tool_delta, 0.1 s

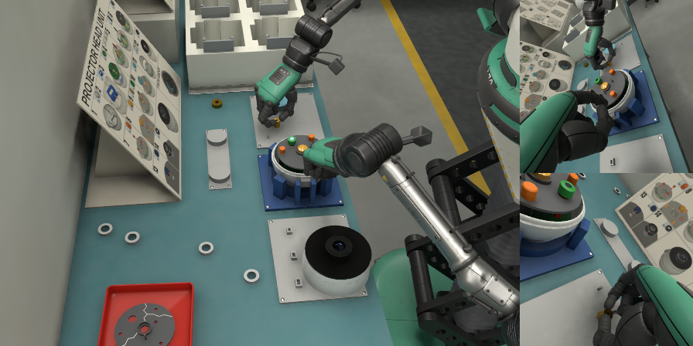R 41 853 1016, 0 100 0, -81 0 -59, 2, tips 18 34 106, 18 58 108, 6 44 71, -10 41 63, -21 40 56. L 131 744 717, -3 100 4, 39 5 -92, 0, tips 33 -78 95, 29 -110 122, 5 -40 64, -10 -37 59, -22 -38 55. Base. Camera 1672, 0 71 71, 100 0 0

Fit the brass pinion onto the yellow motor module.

R500500467500500500498t500503499i501494498m500500498r500500498l501500499 L500500500t500499500i500500500m500501501r500500500l500500500
